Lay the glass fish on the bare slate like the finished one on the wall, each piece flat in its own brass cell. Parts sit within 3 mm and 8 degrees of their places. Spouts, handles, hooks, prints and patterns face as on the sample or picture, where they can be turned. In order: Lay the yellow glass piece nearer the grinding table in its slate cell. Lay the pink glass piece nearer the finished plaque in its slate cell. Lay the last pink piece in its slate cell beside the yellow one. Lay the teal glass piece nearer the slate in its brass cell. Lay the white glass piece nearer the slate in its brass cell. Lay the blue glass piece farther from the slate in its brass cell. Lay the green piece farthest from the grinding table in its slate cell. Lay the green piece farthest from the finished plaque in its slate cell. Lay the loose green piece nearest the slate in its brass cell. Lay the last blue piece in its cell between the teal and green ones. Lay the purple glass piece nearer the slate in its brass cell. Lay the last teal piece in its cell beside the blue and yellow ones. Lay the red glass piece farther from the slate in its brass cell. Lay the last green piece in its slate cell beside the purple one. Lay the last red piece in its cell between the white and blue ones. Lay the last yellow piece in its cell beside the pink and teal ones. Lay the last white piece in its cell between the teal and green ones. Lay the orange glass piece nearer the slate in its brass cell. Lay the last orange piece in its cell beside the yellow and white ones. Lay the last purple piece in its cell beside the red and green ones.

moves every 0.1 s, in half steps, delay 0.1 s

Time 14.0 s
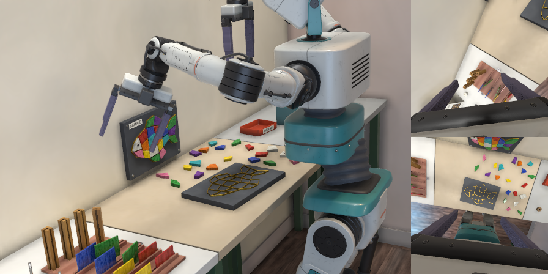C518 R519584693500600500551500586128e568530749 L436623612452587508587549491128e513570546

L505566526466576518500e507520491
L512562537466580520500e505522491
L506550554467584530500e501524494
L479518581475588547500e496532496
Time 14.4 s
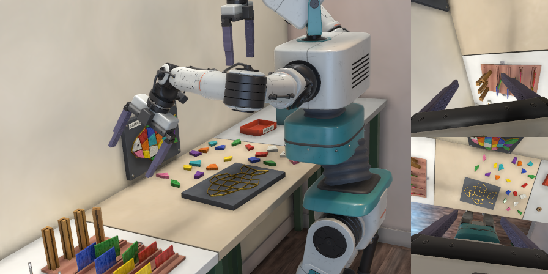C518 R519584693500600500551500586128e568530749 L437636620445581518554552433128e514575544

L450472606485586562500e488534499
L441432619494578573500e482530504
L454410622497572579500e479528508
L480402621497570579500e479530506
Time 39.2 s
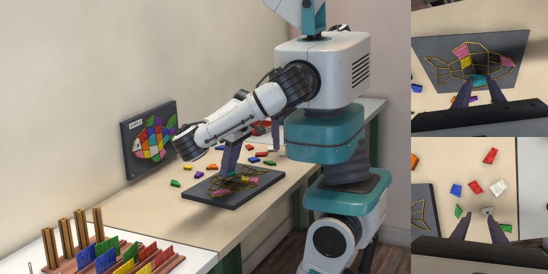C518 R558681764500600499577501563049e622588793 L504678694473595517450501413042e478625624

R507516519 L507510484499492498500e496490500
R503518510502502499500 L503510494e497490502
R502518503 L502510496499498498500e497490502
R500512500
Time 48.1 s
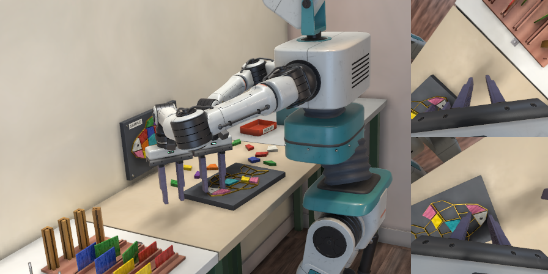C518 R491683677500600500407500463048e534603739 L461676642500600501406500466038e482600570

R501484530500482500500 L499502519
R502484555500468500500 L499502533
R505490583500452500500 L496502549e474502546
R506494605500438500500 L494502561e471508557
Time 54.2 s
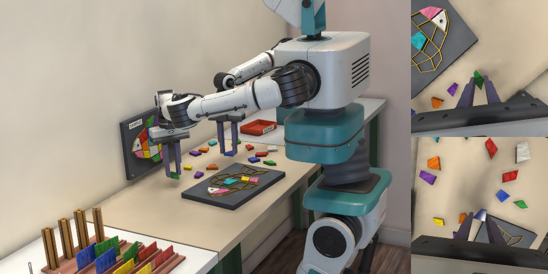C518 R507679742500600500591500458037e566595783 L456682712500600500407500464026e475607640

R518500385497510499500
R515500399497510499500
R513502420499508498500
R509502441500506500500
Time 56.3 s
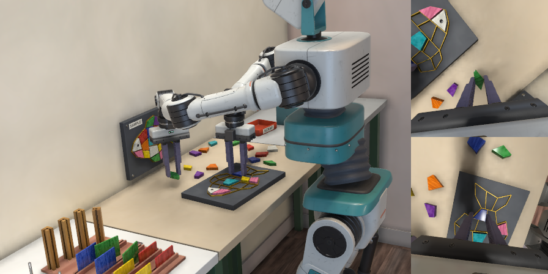C518 R512685710500600500586500449037e552600771 L456682712500600500407500464026e475607640

R500502500500500500510
R500502500500500500508
hold
hold
R501496502 L502498499
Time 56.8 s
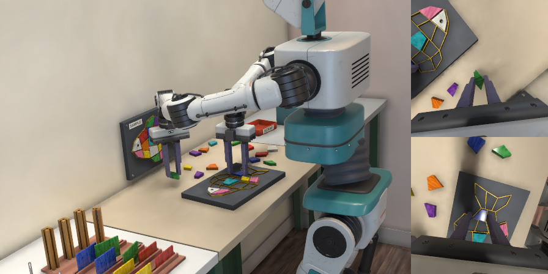C518 R512685710500600500586500449045e552600771 L456682712500600500407500464026e475607640

R501488502 L502492499501502502500
R510482508500502500500 L509488499501508502500
R523478519500504500500 L523486500500516500500
R543480537500508500500 L543488502497528499500
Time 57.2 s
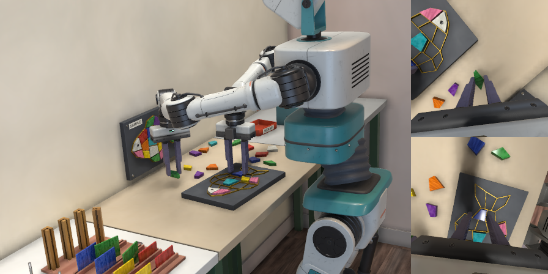C518 R514683711500600500585500448045e554598774 L458680712500600500405500468026e474607638

R563486556500512500500 L565490504497544499500
R581494571500516500500 L585494503500556500500
R593498580500518500500 L597498503502564499500
R598500584499518498500 L602500503499568498500
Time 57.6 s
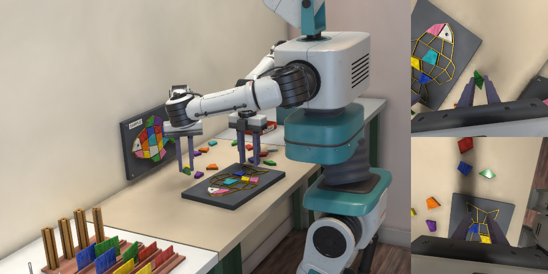C518 R531680727499600500579501438045e574596787 L476679712499600500400499510026e474607637

R599500586501520497500e635484548 L603500505499568498500
R602502586501520497500e648484534 L603500505499568498500
R600500587502520499500e664488519 L604500504499570498500
R602500586502518499500e671488499 L604500504499570498500
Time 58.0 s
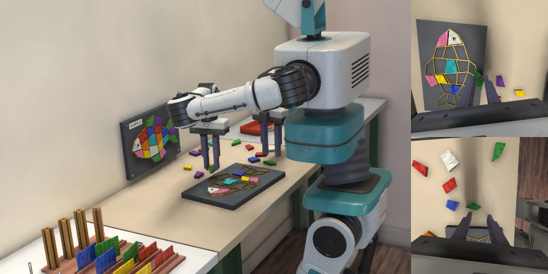C518 R553680745499600500569500427045e607593795 L498679713499600500419499559026e476607642

R602500586502518499500 L603500505500568500500
R597500582501518497500 L597500503500564500500
R592502573501518497500 L590500503499560498500
R579504563502514499500 L575500502501550497500
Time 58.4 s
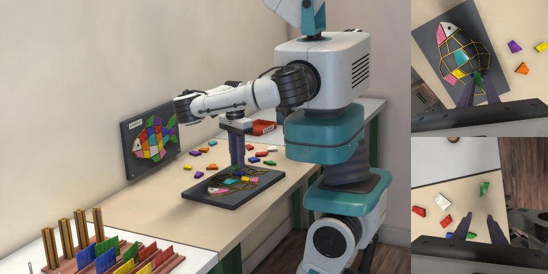C518 R571680761500600500560500420045e643591786 L517679714499600500452499587026e480607651

R561506548502512499500 L558502500501538497500
R543510533502508499500 L540504502500528500500
R528514520502504499500 L524506502500516500500
R516518511 L513506502500508500500
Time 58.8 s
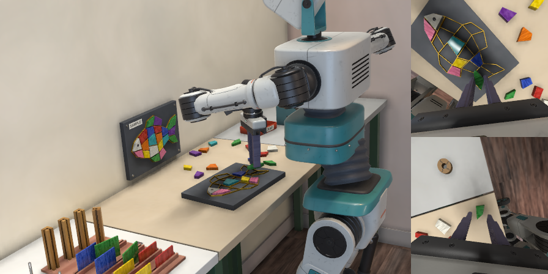C518 R584682770499600500554500416045e655590778 L529680714499600501477499597026e483608655

R508518505499502498500 L505508501
R501516502 L502508499
R498512501 L500506500
R500506500
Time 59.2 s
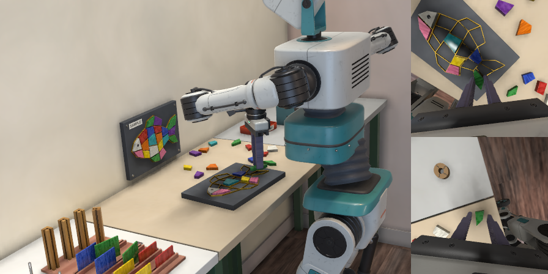C518 R585685771500600500553500415045e654590779 L530681714500600500479500598026e483608656

R500502500
hold
L500500500
L500500500500502500500
hold
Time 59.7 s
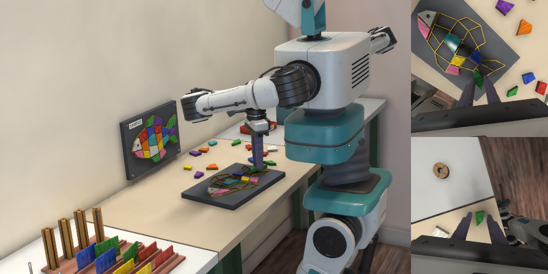C518 R585686771500600500553500415045e654590779 L530681714500600500479499598026e483608656

hold
R500506500501500502492 L500506500
R501512502 L502512499499500498500
R503516501 L502516499
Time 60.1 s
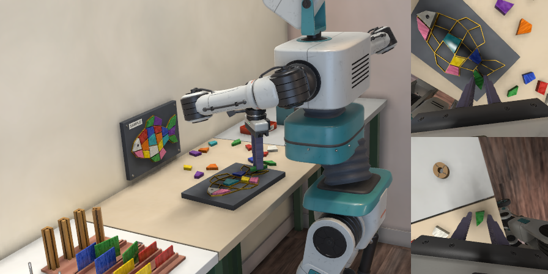C518 R585687771499600500553500415045e654590779 L530682714500600500480500598026e484609655

R502516499 L500514500
R500510500 L500510500
R499506503 L500506500
hold
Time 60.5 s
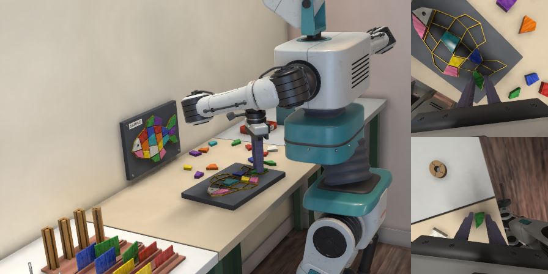C518 R585689771499600500553500415037e653590779 L530685714500600500480500598026e484610655

R500500500
hold
hold
R500500500500500500484 L500502500500500500510
L500502500500500500508
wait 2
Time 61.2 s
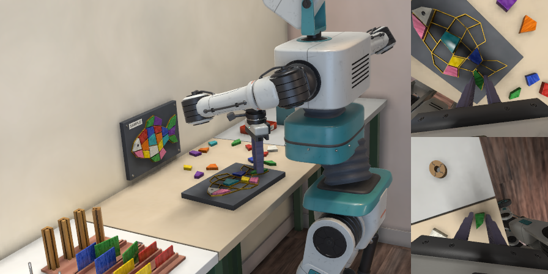C518 R585689771499600500553500415028e653590779 L530685714500600500480500598034e484610656

hold
hold
R500498500500500500494 L500498500
R500486500 L499492498
R496472498 L497484495500498500500
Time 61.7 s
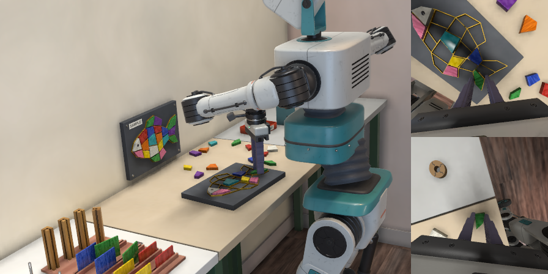C518 R585688771499600500553500415027e654590779 L530685714500600500480500598034e484610655

R483460491 L488476484500490500500
R465456484500498500500 L474470471500480500500
R442466469499496498500 L454468450500466500500
R427480455499496498500 L441470431500454500500
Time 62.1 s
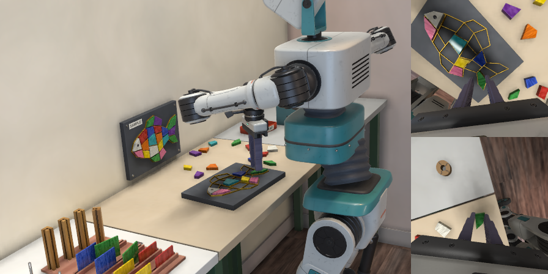C518 R578680768499600500554500416027e648591783 L525678708500600500465500594034e479607648

R420490443500494500500 L428472417500446500500
R423496432500494500500e374502551 L421472409498440501500
R429500426500494500500 L419472406497438499500
R432500424500494500500 L418474404499438498500
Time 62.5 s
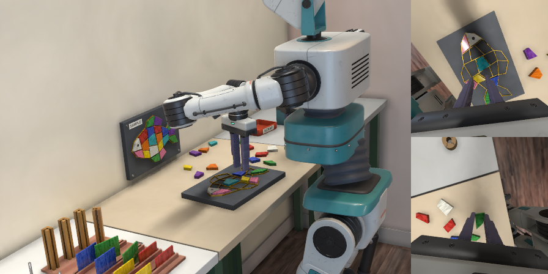C518 R563679756500600501557500418027e621591793 L510673691500600501433499574034e470604623

R436500419498494501500 L418474404498438501500
R440500417498494501500 L419472406498440501500
R444500417498494501500 L419472406497440499500
R444500417e375506474 L419472406498438501500
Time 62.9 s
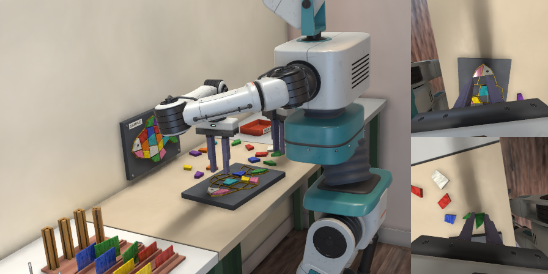C518 R548679736501600501561500421027e593594793 L490666668500600501405500531034e471600595

R447500413498496501500 L419474406498438501500
R448500412498494501500 L421474405498438501500
R451500413498492501500 L419472406498438501500
R451498413 L419472406500440500500
